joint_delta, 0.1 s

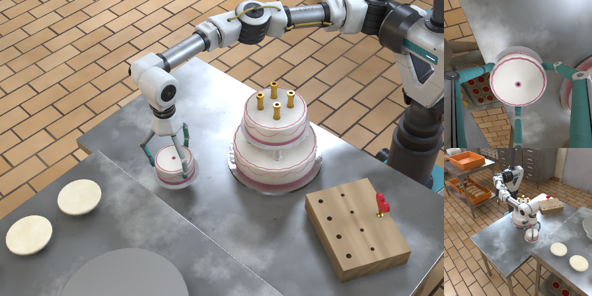R joints 114 27 -108 34 -74 90 41, 795 -276 94, 0 0 -100, -82 58 0, 106, tips 0 -59 199, 52 30 200, -51 30 200. Torso joints 185. Base. Camera 1246 674 1292, -37 -56 -74, -80 60 -6

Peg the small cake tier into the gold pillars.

R562517498551509547487485t500516499i479486499m521488499 B500500500
